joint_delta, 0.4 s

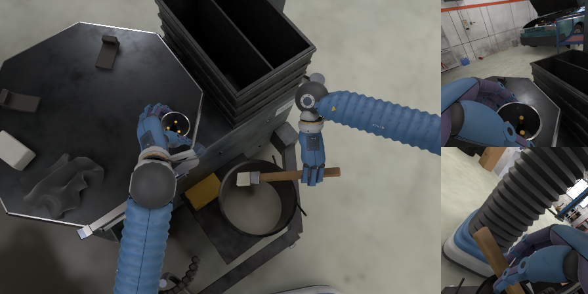R joints 64 20 -85 70 -72 103 65, 623 -48 410, -24 -4 -97, -95 19 23, 22, tips 16 26 145, 22 64 143, 6 63 142, -11 59 138. L joints 17 31 -8 117 21 -67 57, 737 311 614, 37 -41 -83, -88 -44 -18, 70, tips 15 0 146, 23 -84 143, 6 -86 143, -11 -84 137. Torso joints 324. Camera 389 277 1405, 34 -7 -94, -18 -98 1

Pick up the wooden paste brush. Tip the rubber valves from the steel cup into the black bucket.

R526520478491586507647485t503539494i497475490m500486494r500495498 L508504393585483444433485t501466501i498526495m500517496r500507499
